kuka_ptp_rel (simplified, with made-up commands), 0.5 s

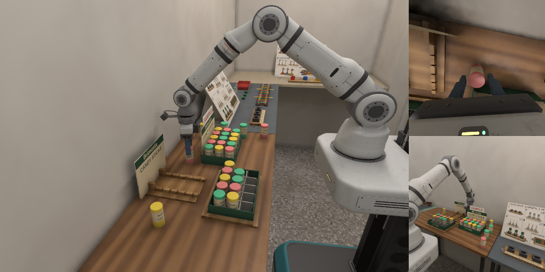R joints 5 48 88 0 45 -13, 665 -51 67, -1 0 -100, 15 -99 0, 50. Torso joints 539. Base. Camera 441 801 569, 16 -88 -45, -99 -16 -4

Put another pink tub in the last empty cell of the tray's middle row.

PTP_REL {A1 0.03, A2 0.85, A3 0.05, A4 0.09, A5 -1.16, A6 -0.09}
